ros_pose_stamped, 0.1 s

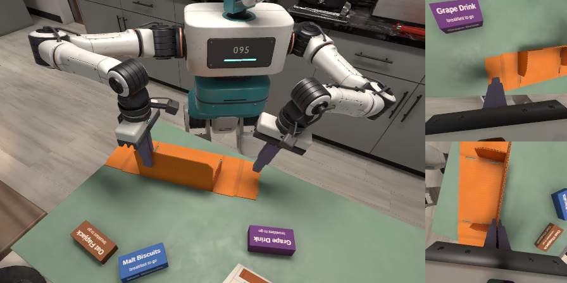R 402 -282 80, 0 0 -100, 94 -34 0, 2. L 433 18 65, -9 -26 -96, -31 -91 27, 0. Base. Camera 856 -164 608, -70 9 -71, 10 99 2
right_pose: {position: {x: 0.4020, y: -0.2821, z: 0.0799}, orientation: {x: 0.819, y: 0.574, z: -0.001, w: 0.000}}
right_gripper: {position: 0.0021}
left_pose: {position: {x: 0.4329, y: 0.0176, z: 0.0647}, orientation: {x: 0.977, y: -0.161, z: -0.022, w: 0.135}}
left_gripper: {position: 0.0000}
base: {forward: 0.0000, left: 0.0000, turn_left: 0.000}

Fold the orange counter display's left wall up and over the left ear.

right_pose: {position: {x: 0.4021, y: -0.2821, z: 0.0798}, orientation: {x: 0.820, y: 0.573, z: 0.000, w: 0.002}}
right_gripper: {position: 0.0000}
left_pose: {position: {x: 0.4427, y: 0.0446, z: 0.0402}, orientation: {x: 0.980, y: -0.162, z: -0.020, w: 0.112}}
left_gripper: {position: 0.0003}
base: {forward: -0.0001, left: 0.0000, turn_left: 0.000}
